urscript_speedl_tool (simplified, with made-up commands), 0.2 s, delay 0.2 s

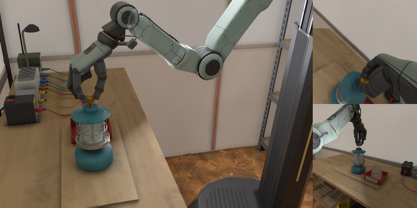R -193 441 896, 0 100 0, -91 0 -41, 19, tips 20 37 148, 31 75 150, 8 76 150, -14 51 68. Base. Camera 698, 1 46 89, 100 -2 0

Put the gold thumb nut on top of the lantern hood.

speedl(in_tool([0.000, 0.001, 0.014, 0.00, 0.00, 0.00]), a=5)
rq_move(245)
set_thumb([0.000, 0.000, 0.000])
set_index([0.000, 0.000, 0.000])
set_middle([0.000, 0.000, 0.000])
set_ring([0.000, 0.000, 0.000])
set_base([0.000, 0.000, 0.00])
